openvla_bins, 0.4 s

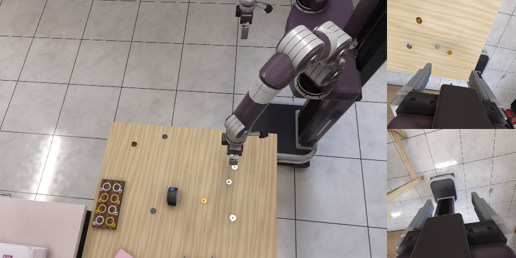R 231 -457 1348, 7 37 93, 11 -92 36, 94. L 147 73 1087, 7 37 92, 12 -92 36, 94. Base. Camera 1260, -7 -37 -93

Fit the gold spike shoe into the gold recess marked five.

131 129 126 128 127 128 255 131 130 127 128 127 128 255 143 129 128
